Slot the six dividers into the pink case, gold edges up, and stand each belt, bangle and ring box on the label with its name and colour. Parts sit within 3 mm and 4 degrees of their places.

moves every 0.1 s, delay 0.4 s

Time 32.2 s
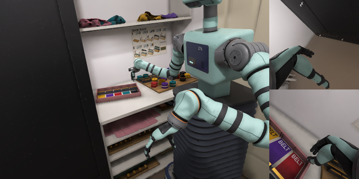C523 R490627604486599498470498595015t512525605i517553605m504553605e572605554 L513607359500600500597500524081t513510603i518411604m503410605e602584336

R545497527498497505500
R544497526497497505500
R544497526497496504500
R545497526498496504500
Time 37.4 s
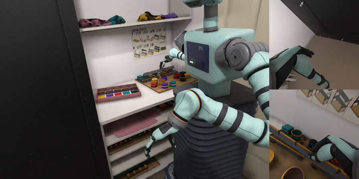C523 R556619643467593483454500589000t513534605i517547605m503546605e613582564 L514607359500600500597500524081t513510603i518411604m503410605e602584336

R494499494
R486498488501500501500
R478498481501501501500
R472499475501502500500
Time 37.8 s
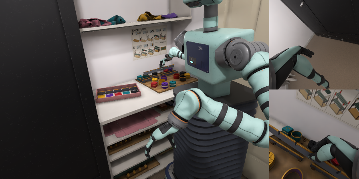C523 R556619643467593483454500589000t513534605i517547605m503546605e614582564 L514607359500600500597500524081t513510603i518411604m503410605e602584336

R467499471501503501500e497514489
R463499468501503501500e492517489
R462499467500503501500e488518490
R462498468500502501500
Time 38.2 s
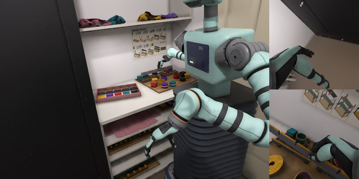C523 R547619635466593485456499590000t513534605i517547605m503546605e614585561 L514607359500600500597500524081t513510603i518411604m503410605e602584336

R462499468501502501500
R462499468501503501500
R462499468501503501500
R462499468501502501500e472521488
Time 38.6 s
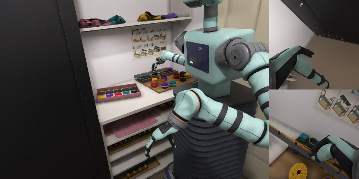C523 R530619620464592487460497592000t513534605i517547605m503546605e609593556 L514607359500600500597500524081t513510603i518411604m503410605e602584336

R462498468501502501500
R462498467500503501500
R462499467500503501500t500512495
R463499468501502501500
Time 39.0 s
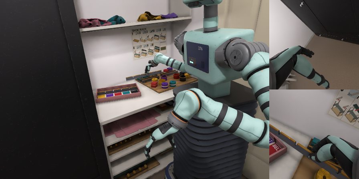C523 R513619606462592491464494593000t513534605i517547605m503546605e599602552 L514607359500600500597500524081t513510603i518411604m503410605e602584336

R463499468501502501500
R463499468501503501500
R462500468501503501500
R462500468501503501500e465506482
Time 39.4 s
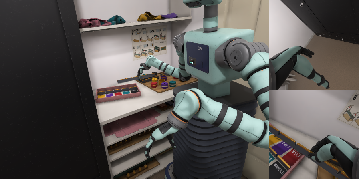C523 R495619591461592494468493595000t513534604i517547605m503546605e584609545 L513607359500600500597500524081t513510603i518411604m503410605e602584336

R463502468501502501500e467503483
R464504469501502501500e469501482
R466508470501502501500e473499485
R469512473e479497497
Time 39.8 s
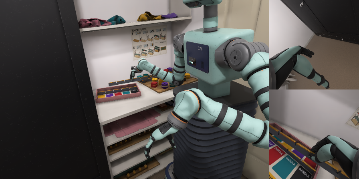C523 R478620577459591497473491596000t512534604i517547605m503546605e567613536 L513607359500600500597500524081t513510603i518411604m503410605e602584336

R478513481500501500500e486497502
R487512489e492498500
R494506495
hold
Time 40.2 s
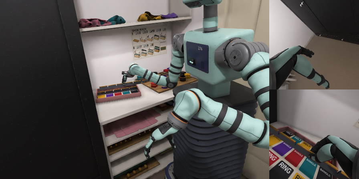C523 R462624563459591500476489596000t512534604i517547605m503546605e556613531 L513607359500600500597500524081t513510603i518411604m503410605e602584336

hold
hold
R501499500
hold
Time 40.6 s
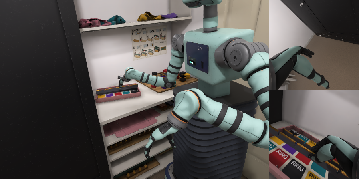C523 R458627560459591500477489597000t512534604i517547605m503546605e553612531 L513607359500600500597500524081t513510603i518411604m503410605e602584336

R502499501t499511496i500492497
hold
hold
hold
R501503500499502501500
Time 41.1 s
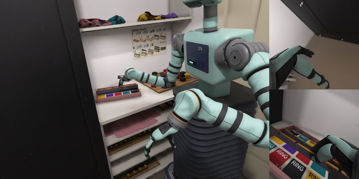C523 R458628560459591500476489597000t512534604i517547605m503546605e554612531 L513607359500600500597500524081t513510603i518411604m503410605e602584336

R501507500497503501500
R500504500
hold
hold
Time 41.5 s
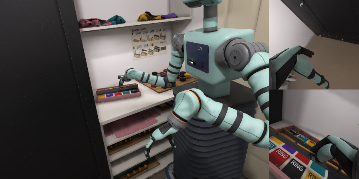C523 R459628560459591500477490597000t512533604i517546605m503546605e554613530 L513607359500600500597500524081t513510603i518411604m503410605e602584336

hold
hold
R501499500500502500500
R501499500499503500500
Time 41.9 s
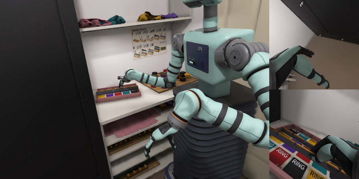C523 R458630560458591499479492597000t512533604i517546605m503546605e554613530 L513607359500600500597500524081t513510603i518411604m503410605e602584336

hold
hold
R501498501500501498500
R500498501499502496500
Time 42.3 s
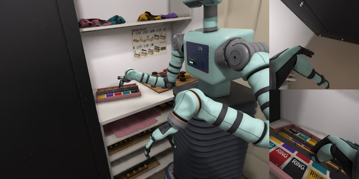C523 R458630560458591499481492598000t512533604i517546605m503546605e553613529 L513607359500600500597500524081t513510603i518411604m503410605e602584336

R500498501
Rt501512496
hold
hold
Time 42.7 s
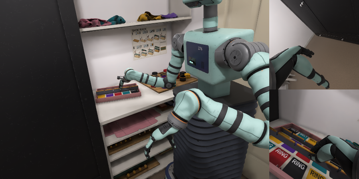C523 R459630560460592499482493598000t512533604i517546605m503546605e551612528 L513607359500600500597500524081t513510603i518411604m503410605e602584336

hold
hold
R500498501500501500500
hold
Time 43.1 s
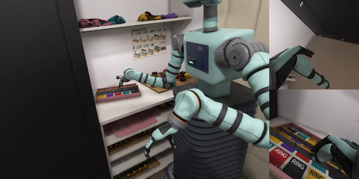C523 R459630560462592499483494598000t512533605i517546605m503546605e551612528 L513607359500600500597500524081t513510603i518411604m503410605e602584336

hold
hold
R501494500
R501490500
